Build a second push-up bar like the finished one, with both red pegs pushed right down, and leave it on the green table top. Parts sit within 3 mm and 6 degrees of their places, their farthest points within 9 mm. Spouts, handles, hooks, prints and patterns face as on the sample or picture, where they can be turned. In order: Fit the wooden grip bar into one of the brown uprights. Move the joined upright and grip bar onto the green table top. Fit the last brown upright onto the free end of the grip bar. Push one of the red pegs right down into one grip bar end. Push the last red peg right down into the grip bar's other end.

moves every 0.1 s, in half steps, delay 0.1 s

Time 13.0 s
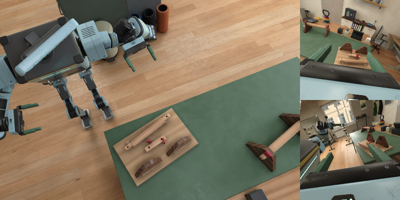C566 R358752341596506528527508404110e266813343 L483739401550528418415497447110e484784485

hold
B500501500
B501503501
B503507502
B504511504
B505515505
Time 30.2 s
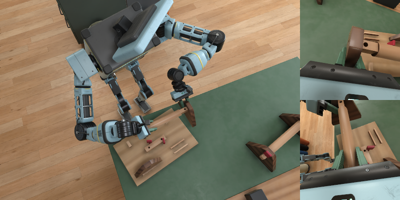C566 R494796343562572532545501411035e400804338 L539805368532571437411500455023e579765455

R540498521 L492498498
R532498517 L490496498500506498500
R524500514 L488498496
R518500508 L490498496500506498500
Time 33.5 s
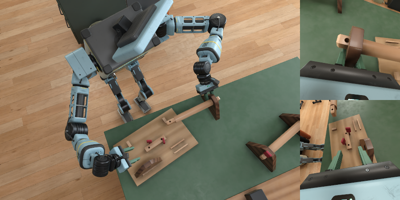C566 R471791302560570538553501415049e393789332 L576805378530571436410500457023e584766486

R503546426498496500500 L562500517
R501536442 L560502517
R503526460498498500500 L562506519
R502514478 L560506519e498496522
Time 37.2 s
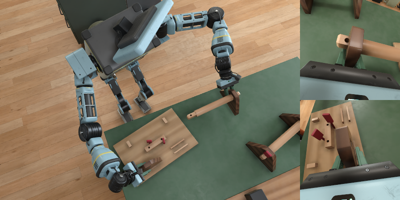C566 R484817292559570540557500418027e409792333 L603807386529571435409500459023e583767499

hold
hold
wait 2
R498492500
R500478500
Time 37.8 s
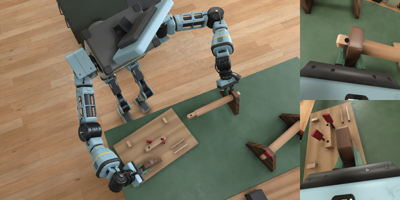C566 R484817292559570540556500417022e409792333 L603807386529571435409500459023e583767499

R504454504500506498500
R510436512500512498500
R518428520500524500500
R526428526500532500500
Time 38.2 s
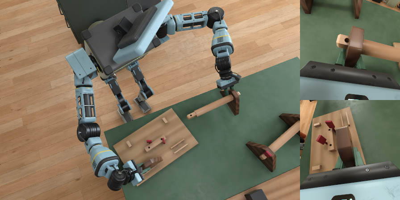C566 R485809293561570537552500415022e407791332 L603807386529571435409500459023e583767499

R527432532502536498500
R529436537502538498500
R533454545502540498500e486520506
R537472553502540498500e492524508
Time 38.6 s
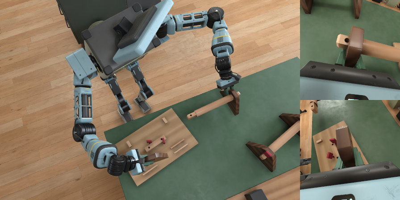C566 R491795299569570520528500404022e401792332 L603807386529571435409500459023e583767499

R541488561502538498500
R541494565502538498500
R541498567502538498500
R541496567502538498500
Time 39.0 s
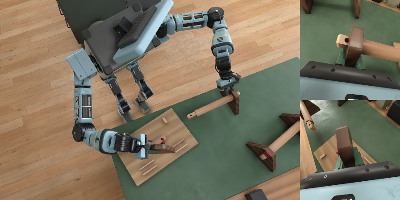C566 R499791311572569500499501400022e400797334 L603807386529571435409500459023e583767499

R541496567504538500500
R539498567504538500500
R539498565502540500500
R537498565502540498500
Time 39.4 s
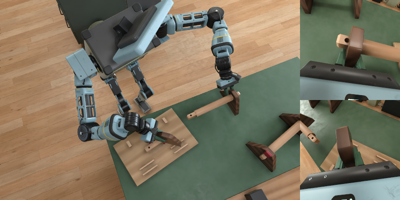C566 R508791326570569481471503404022e407799335 L603807386529571435409500459023e583767499

R537496567502538498500
R537498565502538500500e580482517
R537502561502540500500e574464511
R535512555500540498500e568454511
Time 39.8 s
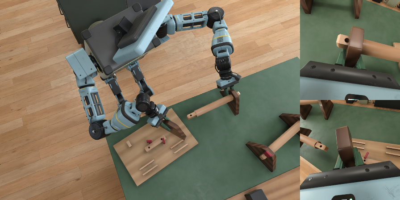C566 R516791340561570463445504417022e423797338 L603807386529571435409500459023e583767498

R529528539500538498500e554460511
R526544524502538500500e548466513
R522556512504538500500e544472517
R524558510502538498500e544474519
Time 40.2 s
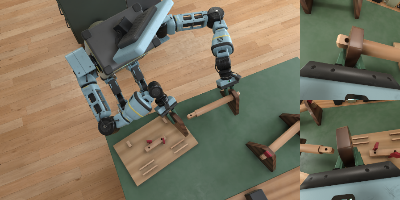C566 R523797349548570447423504436022e436789341 L603807386529571435409500459023e583767499

R526552512502530498500e544474521
R526544512502522500500e540474521
R522528510500512500500e530476517
R514514508500504500500e516484508
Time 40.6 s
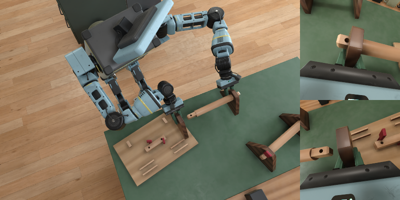C566 R529808351535570438410505456022e445783345 L603807386529571435409500459023e583767499

R506506504e508492504
Re502496500
hold
hold
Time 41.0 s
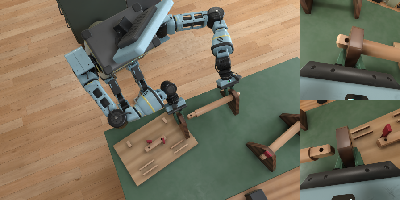C566 R531810352533571437410505458022e447781346 L603807386529571435409500459023e583767499

hold
R502500504
R508502508e512486506
R516502514500502502500e520472510
R522500516e524466514
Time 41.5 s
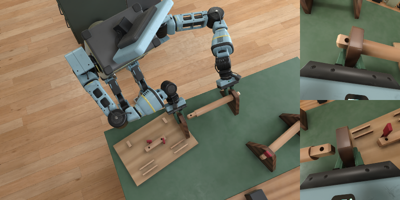C566 R532811352533571438409505458022e448780347 L603807386529571435409500459023e583767499

R522500514e524474516
R522496510e520478514
R524498510e520488516
R526496512498498500500 L498498500
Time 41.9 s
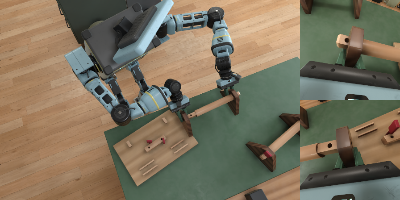C566 R536811355532571437409504459022e453774350 L603807386529571435409500459023e583767499

R528496516 L496500500498502500500
R532496519498496502500 L492502496
R534496519498496504500 L492506496500504498500
R532496519496496504500 L492508496500504496500
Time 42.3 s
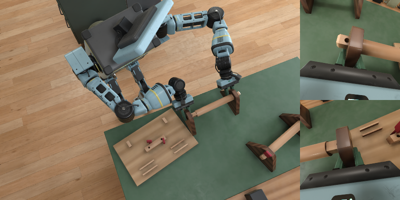C566 R542811357531571437409504459022e457773354 L604808386529570435409499458023e583767499

R526496516496496504500 L490508496
R522496512498494504500 L488506496498506496500
R516498510 L486502496
R510498506498494500500 L486504496500506498500
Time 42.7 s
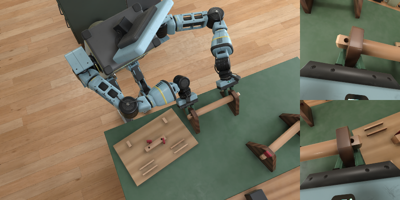C566 R547811360530571436410500457022e462773359 L604809386530569435409501459023e583768499

R506508506498496500500 L488510494
R502518506 L488520496
R502528506500498500500 L492530498500504498500
R500532504500500500500 L494534498500502498500
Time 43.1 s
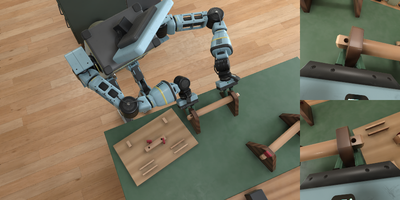C566 R547813360530571436410500457022e462774359 L604812386530569434409501459023e583769499

R500528504 L496530500
R500520502 L496522500500500500500
R500512502 L496514500
R498506502 L496506500
